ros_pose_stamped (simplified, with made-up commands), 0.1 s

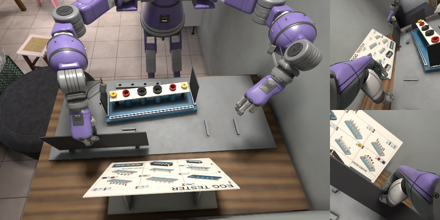R 710 -302 168, 0 0 -100, 100 -1 0, 0, tips 15 36 124, 24 51 126, 7 51 125, -10 42 56. L 653 253 235, 0 0 -100, -53 85 0, 47, tips 15 -16 124, 24 -78 126, 6 -78 126, -10 -40 66. Base. Camera 969 -69 797, -49 4 -87, 7 100 1
right_pose: {position: {x: 0.7103, y: -0.3019, z: 0.1677}, orientation: {x: -0.710, y: -0.704, z: 0.000, w: 0.001}}
right_gripper: {position: 0.0000}
right_thumb: {thumb_x: 0.0152, thumb_y: 0.0363, thumb_z: 0.1244}
right_index: {index_x: 0.0239, index_y: 0.0505, index_z: 0.1256}
right_middle: {middle_x: 0.0070, middle_y: 0.0507, middle_z: 0.1254}
right_ring: {ring_x: -0.0100, ring_y: 0.0422, ring_z: 0.0565}
left_pose: {position: {x: 0.6528, y: 0.2527, z: 0.2353}, orientation: {x: -0.274, y: 0.962, z: 0.001, w: 0.002}}
left_gripper: {position: 0.0467}
left_thumb: {thumb_x: 0.0151, thumb_y: -0.0162, thumb_z: 0.1242}
left_index: {index_x: 0.0239, index_y: -0.0781, index_z: 0.1256}
left_middle: {middle_x: 0.0062, middle_y: -0.0776, middle_z: 0.1256}
left_ring: {ring_x: -0.0099, ring_y: -0.0400, ring_z: 0.0660}
base: {forward: 0.0000, left: 0.0000, turn_left: 0.000}

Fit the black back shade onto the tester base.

right_pose: {position: {x: 0.7078, y: -0.2988, z: 0.1945}, orientation: {x: -0.710, y: -0.704, z: 0.001, w: 0.002}}
right_thumb: {thumb_x: 0.0161, thumb_y: 0.0496, thumb_z: 0.1198}
right_index: {index_x: 0.0217, index_y: 0.0430, index_z: 0.1227}
right_middle: {middle_x: 0.0060, middle_y: 0.0443, middle_z: 0.1223}
right_ring: {ring_x: -0.0100, ring_y: 0.0421, ring_z: 0.0565}
left_pose: {position: {x: 0.6525, y: 0.2528, z: 0.2351}, orientation: {x: -0.274, y: 0.962, z: 0.001, w: 0.002}}
left_gripper: {position: 0.0468}
left_thumb: {thumb_x: 0.0151, thumb_y: -0.0168, thumb_z: 0.1243}
left_index: {index_x: 0.0239, index_y: -0.0774, index_z: 0.1256}
left_middle: {middle_x: 0.0062, middle_y: -0.0777, middle_z: 0.1256}
left_ring: {ring_x: -0.0099, ring_y: -0.0400, ring_z: 0.0661}
base: {forward: 0.0000, left: -0.0001, turn_left: 0.000}
